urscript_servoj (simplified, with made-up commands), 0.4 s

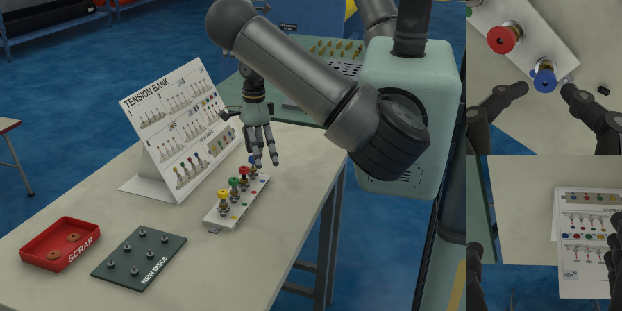R joints -26 146 27 84 -82 50 25, 528 -400 304, 0 0 -100, 0 100 0, 126, tips 0 -75 145, 23 74 147, 0 74 147, -23 74 147. L joints 120 -8 -107 98 -66 28 -37, 403 -114 101, -2 3 -100, 59 -81 -3, 33, tips 0 27 145, 23 -99 132, 0 -24 147, -23 -99 132. Torso joints 671. Base. Camera 89 1028 701, 27 -84 -46, -95 -30 -1
right: servoj([-0.4559, 2.5556, 0.4737, 1.4692, -1.4324, 0.8646, 0.4346])
right: rq_move(0)
right: set_thumb([0.000, -0.075, 0.145])
right: set_index([0.023, 0.074, 0.147])
right: set_middle([0.000, 0.074, 0.147])
right: set_ring([-0.023, 0.074, 0.147])
left: servoj([2.0976, -0.1447, -1.8645, 1.7103, -1.1511, 0.4854, -0.6409])
left: rq_move(188)
left: set_thumb([0.000, 0.027, 0.145])
left: set_index([0.023, -0.099, 0.132])
left: set_middle([0.000, -0.024, 0.147])
left: set_ring([-0.023, -0.099, 0.132])
set_torso([0.671])
set_base([0.000, 0.000, 0.0000])

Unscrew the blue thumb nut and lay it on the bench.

right: servoj([-0.4559, 2.5567, 0.4735, 1.4681, -1.4329, 0.8655, 0.4339])
left: servoj([2.1543, -0.0721, -1.8286, 1.6832, -1.2135, 0.5730, -0.2277])
left: rq_move(135)
left: set_thumb([0.000, 0.040, 0.145])
left: set_index([0.023, -0.102, 0.129])
left: set_middle([0.000, -0.039, 0.147])
left: set_ring([-0.023, -0.103, 0.130])
set_base([0.000, 0.000, -0.0002])
